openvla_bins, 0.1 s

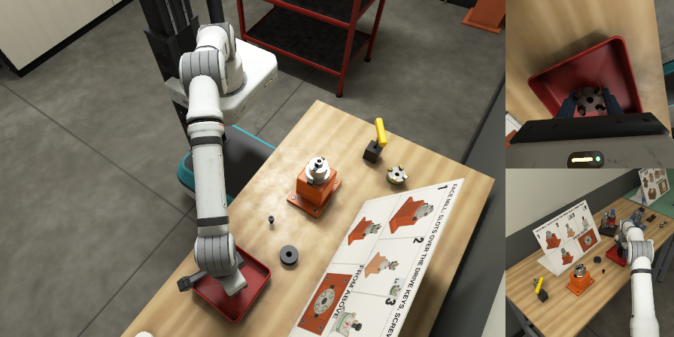R -55 278 832, 8 53 84, -56 -68 48, 48. Base. Camera 864, -8 -53 -84

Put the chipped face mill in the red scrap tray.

128 128 128 128 128 128 146 128 128 128
